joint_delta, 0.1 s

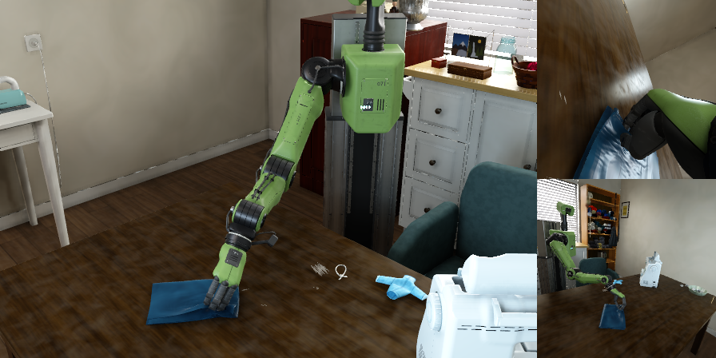R joints 39 20 58 -54 -14, 692 -418 20, 7 -43 -90, 100 0 8, 0, tips 17 46 119, 21 60 124, 4 62 124, -12 60 122. Torso joints 592. Camera 1775 -226 857, -90 -5 -42, -5 100 -2

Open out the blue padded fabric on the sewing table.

R494502510494502500t502518491i499483493m500491497r500497500
